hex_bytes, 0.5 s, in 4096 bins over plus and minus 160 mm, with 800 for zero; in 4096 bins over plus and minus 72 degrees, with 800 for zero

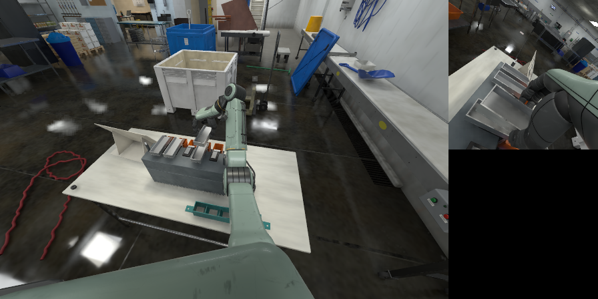R -100 492 610, -9 100 2, -95 -9 30, 51, tips 19 20 149, 31 90 150, 8 91 151, -14 52 68. Base. Head 80 45. Camera 881, 0 71 71, 100 0 0

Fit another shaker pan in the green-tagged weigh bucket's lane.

90BC5E9B47F980C788AF0800800800800800800800800800800800800800800800800800
